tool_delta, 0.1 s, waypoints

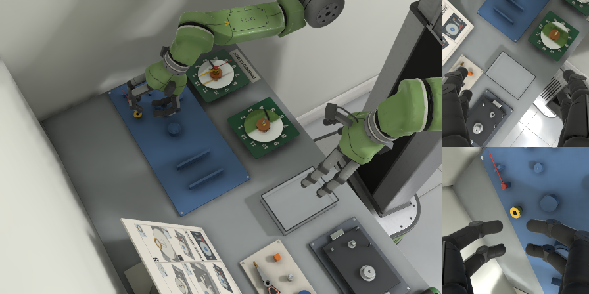R -174 996 662, -51 83 -22, 84 54 7, 28, tips 18 -22 130, 18 22 131, -18 21 130, -18 -22 131. L 211 841 453, -39 91 14, 38 2 93, 126, tips 18 74 147, 18 -74 147, -18 -74 147, -18 74 147. Base. Camera 1054, 1 87 49, 100 -1 0

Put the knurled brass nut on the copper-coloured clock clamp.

R501499515479506500499t500500499i500501500m500500500r500499500 L500500500500500500500 B500500500
